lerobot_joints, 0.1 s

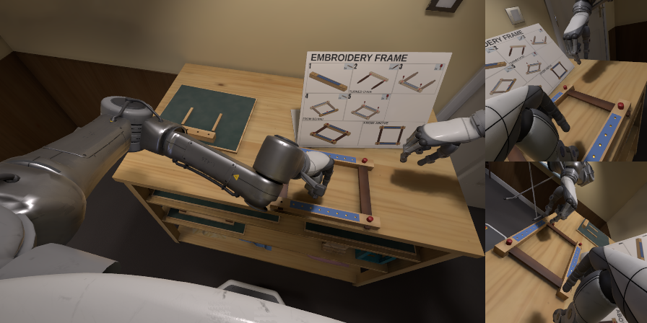R joints 52 73 -59 93 122 -64 -72, 592 -366 108, 0 4 -100, 0 100 4, 17, tips 15 28 134, 17 74 135, 7 47 80, -11 43 71. L joints 58 30 -86 126 18 -67 91, 451 -119 92, -12 -28 -95, -86 51 -4, 13, tips 15 -30 134, 16 -71 135, 7 -47 80, -11 -43 71. Torso joints 745. Base. Head 13 55. Camera 126 14 632, 56 13 -82, 23 -97 0
{"right_j1.pos": 52.3, "right_j2.pos": 73.3, "right_j3.pos": -58.6, "right_j4.pos": 92.5, "right_j5.pos": 122.3, "right_j6.pos": -64.3, "right_j7.pos": -72.1, "right_grip.pos": 16, "right_thumb_x.pos": 14.8, "right_thumb_y.pos": 27.6, "right_thumb_z.pos": 134.5, "right_index_x.pos": 16.5, "right_index_y.pos": 73.8, "right_index_z.pos": 135.2, "right_middle_x.pos": 7.0, "right_middle_y.pos": 46.9, "right_middle_z.pos": 79.9, "right_ring_x.pos": -10.7, "right_ring_y.pos": 43.3, "right_ring_z.pos": 71.0, "left_j1.pos": 57.6, "left_j2.pos": 29.9, "left_j3.pos": -86.2, "left_j4.pos": 125.6, "left_j5.pos": 18.1, "left_j6.pos": -66.6, "left_j7.pos": 91.3, "left_grip.pos": 12, "left_thumb_x.pos": 15.2, "left_thumb_y.pos": -29.9, "left_thumb_z.pos": 134.2, "left_index_x.pos": 16.4, "left_index_y.pos": -71.4, "left_index_z.pos": 135.3, "left_middle_x.pos": 6.7, "left_middle_y.pos": -46.7, "left_middle_z.pos": 80.3, "left_ring_x.pos": -11.1, "left_ring_y.pos": -43.1, "left_ring_z.pos": 70.9, "t1.pos": 744.7, "forward.pos": 0.0, "left.pos": 0.0, "turn_left.pos": 0.0, "pan.pos": 13.1, "tilt.pos": 55.0}

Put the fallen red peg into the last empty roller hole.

{"right_j1.pos": 52.3, "right_j2.pos": 73.3, "right_j3.pos": -58.6, "right_j4.pos": 92.5, "right_j5.pos": 122.3, "right_j6.pos": -64.3, "right_j7.pos": -72.1, "right_grip.pos": 16, "right_thumb_x.pos": 15.4, "right_thumb_y.pos": 27.3, "right_thumb_z.pos": 133.7, "right_index_x.pos": 16.6, "right_index_y.pos": 72.5, "right_index_z.pos": 135.1, "right_middle_x.pos": 6.9, "right_middle_y.pos": 46.5, "right_middle_z.pos": 79.7, "right_ring_x.pos": -10.7, "right_ring_y.pos": 43.4, "right_ring_z.pos": 70.8, "left_j1.pos": 53.3, "left_j2.pos": 40.0, "left_j3.pos": -83.9, "left_j4.pos": 128.7, "left_j5.pos": 18.8, "left_j6.pos": -56.5, "left_j7.pos": 90.3, "left_grip.pos": 13, "left_thumb_x.pos": 15.3, "left_thumb_y.pos": -30.0, "left_thumb_z.pos": 134.2, "left_index_x.pos": 16.0, "left_index_y.pos": -71.5, "left_index_z.pos": 135.1, "left_middle_x.pos": 6.6, "left_middle_y.pos": -46.8, "left_middle_z.pos": 80.6, "left_ring_x.pos": -11.1, "left_ring_y.pos": -43.3, "left_ring_z.pos": 70.6, "t1.pos": 745.1, "forward.pos": 0.0, "left.pos": 0.0, "turn_left.pos": 0.0, "pan.pos": 13.1, "tilt.pos": 55.0}
